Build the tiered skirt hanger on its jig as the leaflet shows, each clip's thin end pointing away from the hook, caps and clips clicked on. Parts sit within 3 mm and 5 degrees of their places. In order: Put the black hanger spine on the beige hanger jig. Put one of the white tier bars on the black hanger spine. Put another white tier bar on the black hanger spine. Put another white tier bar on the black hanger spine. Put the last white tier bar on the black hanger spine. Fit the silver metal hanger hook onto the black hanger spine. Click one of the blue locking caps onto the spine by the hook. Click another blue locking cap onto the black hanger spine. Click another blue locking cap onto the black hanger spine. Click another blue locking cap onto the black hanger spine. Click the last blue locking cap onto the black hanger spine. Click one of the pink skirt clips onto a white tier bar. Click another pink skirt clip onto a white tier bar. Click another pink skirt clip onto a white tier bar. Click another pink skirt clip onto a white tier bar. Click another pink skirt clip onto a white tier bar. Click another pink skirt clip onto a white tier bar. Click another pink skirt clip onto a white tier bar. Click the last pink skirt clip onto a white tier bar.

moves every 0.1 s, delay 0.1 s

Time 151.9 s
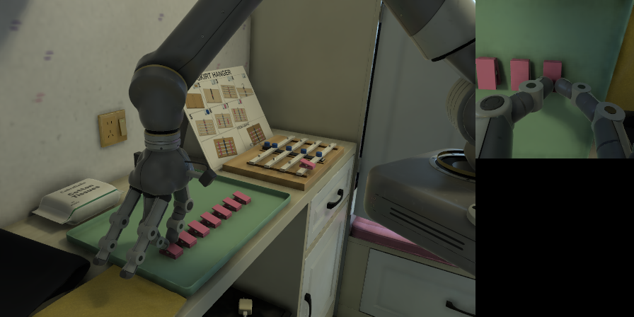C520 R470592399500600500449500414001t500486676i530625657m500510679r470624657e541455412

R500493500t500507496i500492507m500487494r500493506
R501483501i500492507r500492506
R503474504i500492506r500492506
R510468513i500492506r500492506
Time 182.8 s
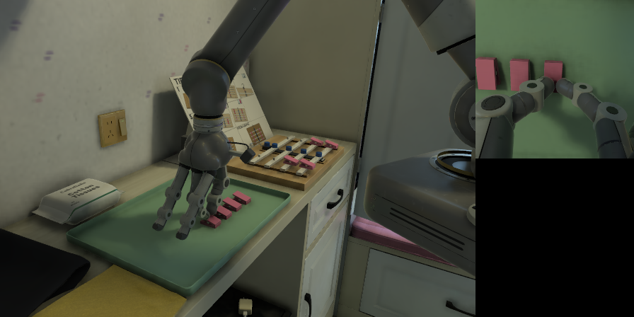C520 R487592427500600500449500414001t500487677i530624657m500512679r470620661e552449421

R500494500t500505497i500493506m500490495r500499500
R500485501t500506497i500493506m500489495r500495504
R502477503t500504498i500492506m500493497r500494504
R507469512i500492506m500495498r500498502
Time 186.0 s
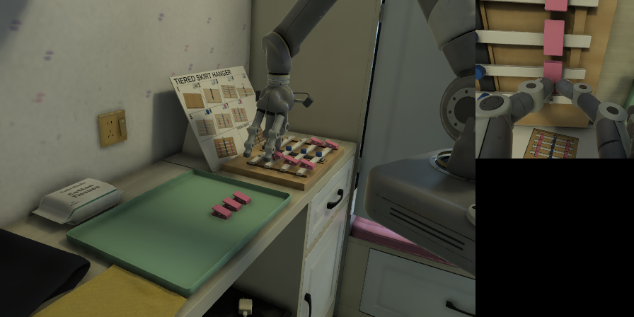C520 R529582507500600501449501414001t500487676i530606670m500511678r470608669e577450447

R500503500
R499503500
hold
hold
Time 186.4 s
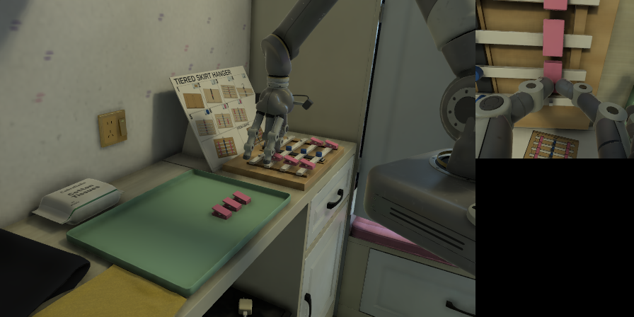C520 R529583507500600501449501414001t500487676i530606670m500511678r470608669e576450448

hold
R500503500
R500506500
R500507501
R501509500t500504498m500493497r500499501
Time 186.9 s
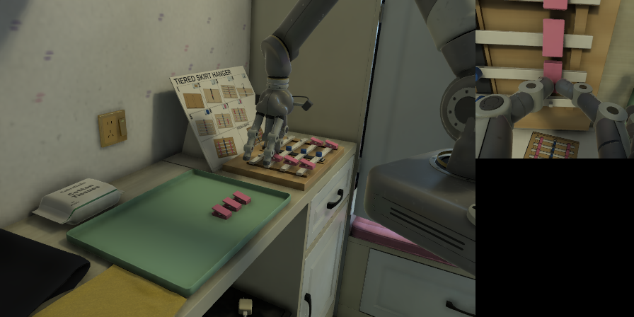C520 R529584507500600501449501414001t500487676i530606670m500511678r470608669e576451448

R501509500t500505498i500498501m500492497r500496502
Rt500506498i500494503m500491497r500493504
Ri500493504m500489496r500493504
Rt500507498i500492504m500488496r500493504
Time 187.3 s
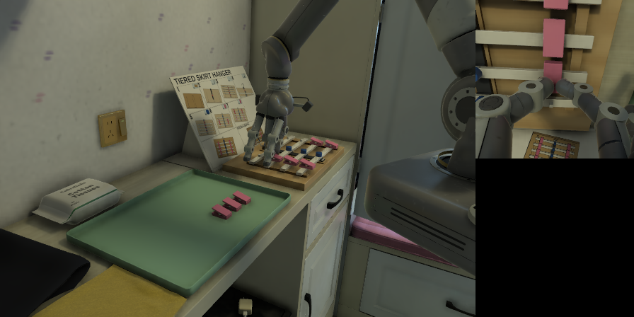C520 R529584507500600501449501414002t500487675i530605671m500511678r470604671e576451448

Rt500507497
R500504500t500503498i500504498m500493497r500504498
R500500500499500499500t500496499i500518489m500503499r500516490
R500497500t500490500i500521487m500509500r500523485
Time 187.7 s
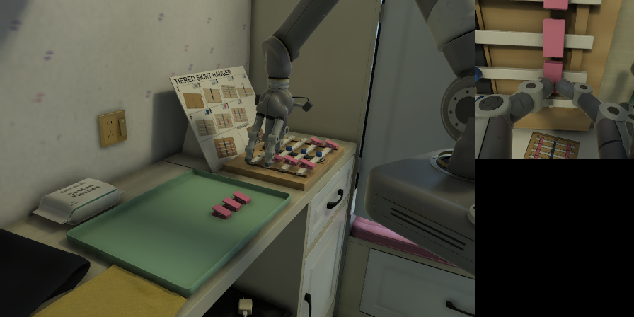C520 R529584507500600501449501414002t500487675i530598675m500511678r470599675e576451448

R500494499t500489501i500516489m500511501r500521485
R497489494t500492501i500512490
R493486486i500508493
R486489473m500501500
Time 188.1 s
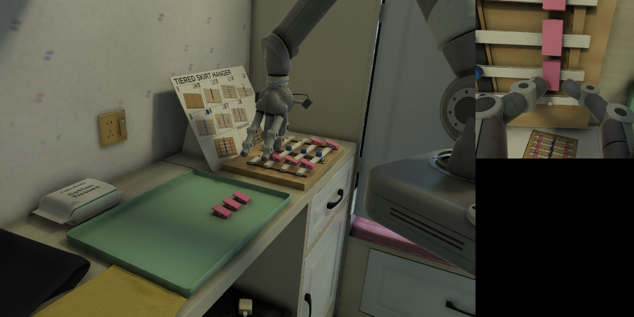C520 R528581505501600500449501414021t500477676i530620660m500521678r470623658e577449445

R479493461i500503498r500501499
R476497455
R476499454
R476500454
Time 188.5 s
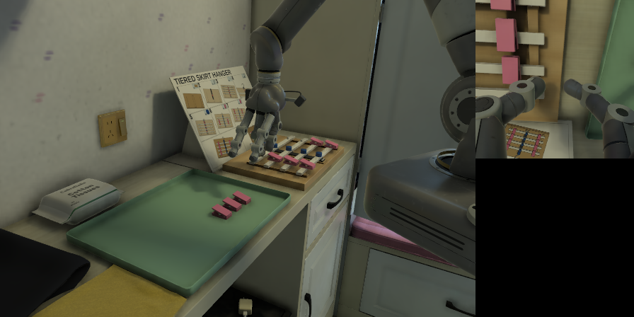C520 R519578487501600501449501414022t500476676i530625656m500521678r470624657e574444436

R476500454
R476500454
R477500455
R476500455e489497483
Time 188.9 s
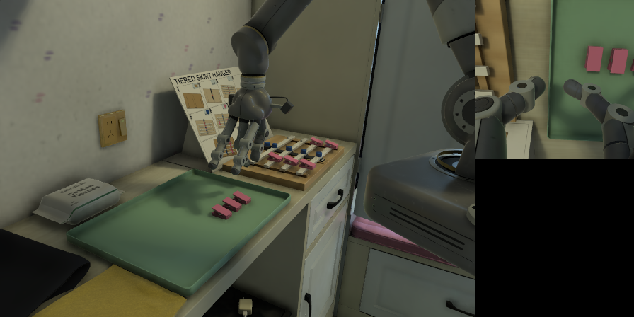C520 R508578467501600501449501414022t500476676i530625657m500521678r470625657e570443428

R476501454e489498483
R476502454e489500486
R478504457e488502489
R482509465e486504493
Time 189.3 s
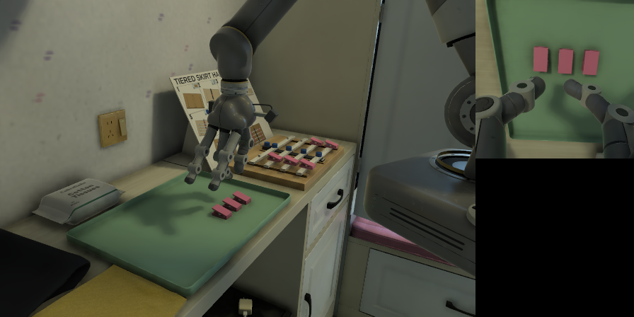C520 R498579446501600501449501414022t500476676i530625657m500521678r470625657e565443422

R487513475
R493513487499500501500
R498511496
R500506500
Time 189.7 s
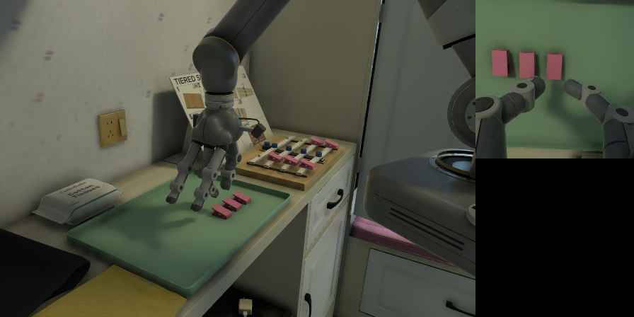C520 R493584437501600501449501414022t500476676i530625657m500521678r470625657e560444421

R500502500
hold
hold
R501511501t500504500m500496500
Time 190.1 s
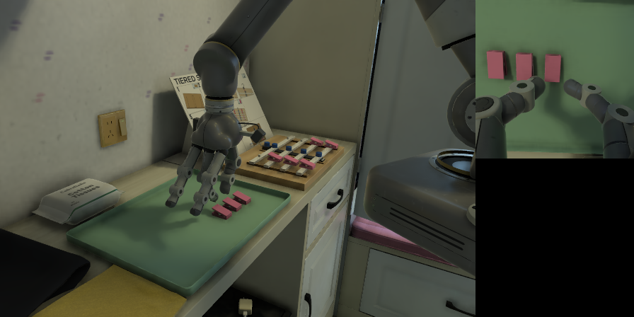C520 R493585437500600500449500414022t500476676i530625657m500521678r470625657e559445421

R501520501t500505500m500495500
R500518500
R500511499t500505500m500495500
R501505500500499501500t500505500m500495500
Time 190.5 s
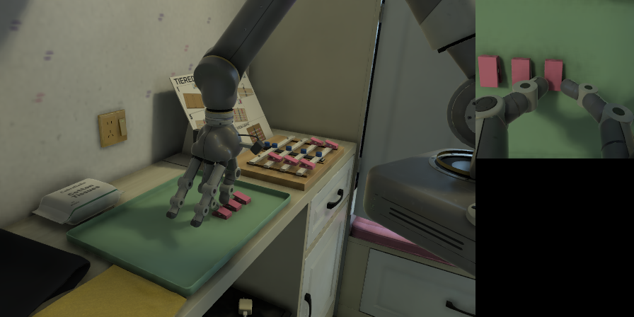C520 R493592437501600500449500414012t500481676i530625657m500516678r470625657e555448424

Rt500505500m500495500
Rt500505500m500495500
Rt500505500m500494500
Rt500505500m500494500
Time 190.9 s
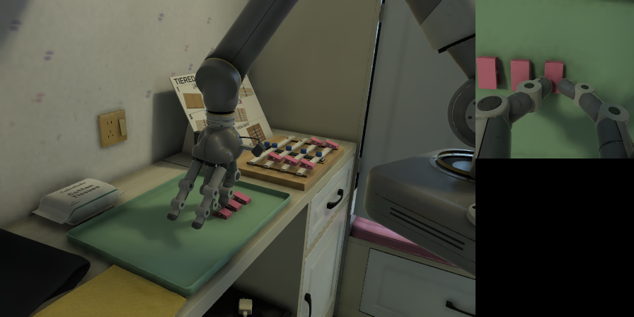C520 R493593437500600500450500414005t500485676i530625657m500513679r470625657e555448424

R500500500t500505500m500494499
R500498500t500502499i500499501m500495498
R500494501t500505498i500495504m500491496r500496504
R500484501t500506496i500493506m500488494r500493506
